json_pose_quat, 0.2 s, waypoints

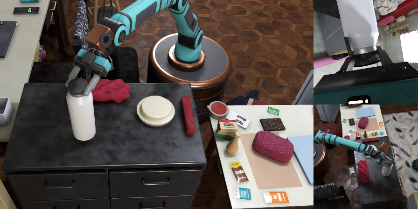R 1150 256 270, 88 21 -42, -23 97 0, 63. Camera 1591 894 1030, -55 -39 -74, -65 76 8
{"arm": {"position": [1.150, 0.256, 0.270], "rotation": [0.533, -0.097, 0.838, 0.062], "gripper": 0.063}}

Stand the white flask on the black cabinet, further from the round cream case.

{"arm": {"position": [1.164, 0.234, 0.271], "rotation": [0.536, -0.089, 0.837, 0.058], "gripper": 0.053}}
